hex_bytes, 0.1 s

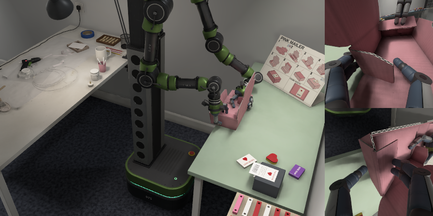R 324 1196 1496, 42 85 33, 40 -50 77, 54, tips 0 -35 146, 12 37 147, -12 35 147. L 458 1229 1643, -21 21 -95, -93 25 26, 69, tips 0 42 145, 12 -46 147, -12 -42 147. Base. Camera 2052, 0 60 80, 100 0 0

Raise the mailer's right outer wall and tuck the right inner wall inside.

7FC7FF80480D80880399A8008008008008008008008008007FA7FA80180080080075A800800800800800800800800800800800800
